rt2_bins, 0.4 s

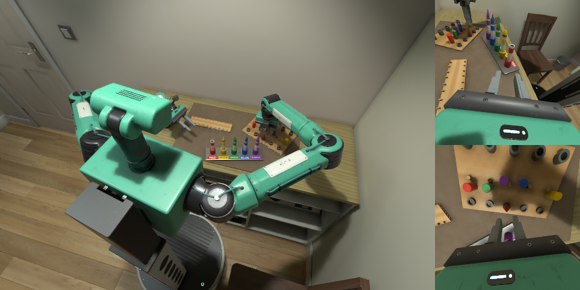R 630 -248 98, 0 0 -100, 6 -100 0, 24. L 466 103 135, -13 -89 -44, -99 15 0, 30. Base. Camera -183 -379 1044, 53 27 -80, 44 -90 -1

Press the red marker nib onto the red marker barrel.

0 138 127 118 128 129 147 199 128 128 128 128 128 128 186 128 128 128
